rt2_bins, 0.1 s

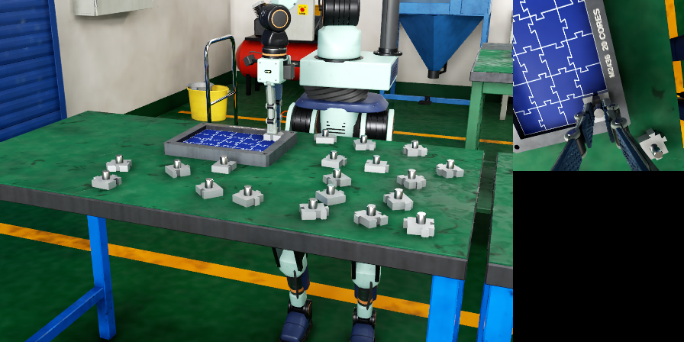R 373 -103 55, 0 0 -100, -100 6 0, 17. Base. Camera 1886 345 480, -90 -29 -33, -31 95 0

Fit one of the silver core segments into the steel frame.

0 128 128 128 128 128 128 203 128 128 128
